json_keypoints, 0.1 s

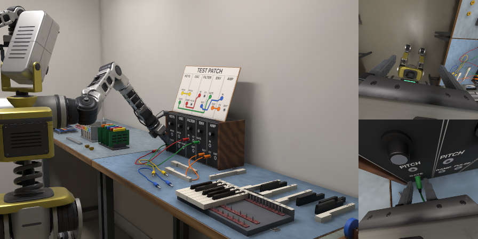R 387 -693 62, 13 -64 -76, -98 -19 -1, 28. L 342 -4 464, 0 0 -100, 0 -100 0, 110. Base. Camera -1471 34 495, 91 -39 -16, -39 -92 0
{"right": {"points": [371.4, -616.7, 153.7, 410.6, -688.4, 62.7, 363.8, -697.3, 62.0]}, "left": {"points": [341.5, -3.9, 583.6, 341.5, -68.9, 463.6, 341.5, 61.1, 463.6]}, "base": [0.0, 0.0, 0.000]}

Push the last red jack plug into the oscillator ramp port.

{"right": {"points": [375.2, -600.1, 166.1, 415.5, -670.6, 74.6, 369.0, -680.7, 74.3]}, "left": {"points": [341.5, -3.8, 583.6, 341.5, -68.7, 463.6, 341.5, 61.3, 463.6]}}
